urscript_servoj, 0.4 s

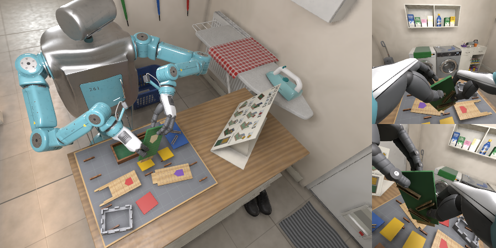R joints 66 11 -45 104 35 -85 61, 549 35 1068, 6 45 -89, 98 12 13, 0, tips 15 38 125, 21 53 126, 5 54 125. L joints 90 50 -65 123 54 -66 98, 530 98 1146, 22 -63 -74, -97 -18 -13, 28, tips 15 -25 124, 21 -68 126, 4 -68 125. Torso joints 295. Base. Camera 954 -114 1814, -47 39 -79, 51 85 12
servoj([1.1603, 0.2001, -0.7936, 1.8138, 0.6070, -1.4808, 1.0684]) # right
rq_move(255) # right
set_thumb([0.015, 0.038, 0.125]) # right
set_index([0.021, 0.053, 0.126]) # right
set_middle([0.005, 0.054, 0.125]) # right
servoj([1.5728, 0.8783, -1.1386, 2.1527, 0.9506, -1.1538, 1.7082]) # left
rq_move(181) # left
set_thumb([0.015, -0.025, 0.124]) # left
set_index([0.021, -0.068, 0.126]) # left
set_middle([0.004, -0.068, 0.125]) # left
set_torso([0.295])
set_base([0.000, 0.000, 0.0000])

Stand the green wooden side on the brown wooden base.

servoj([1.1599, 0.2003, -0.7931, 1.8136, 0.6073, -1.4800, 1.0683]) # right
set_thumb([0.020, 0.068, 0.111]) # right
set_index([0.019, 0.033, 0.117]) # right
set_middle([0.005, 0.046, 0.121]) # right
servoj([1.7344, 0.7296, -1.2053, 2.0598, 1.0387, -1.4436, 1.5954]) # left
set_thumb([0.015, -0.026, 0.124]) # left
set_index([0.021, -0.069, 0.126]) # left
set_middle([0.004, -0.068, 0.126]) # left
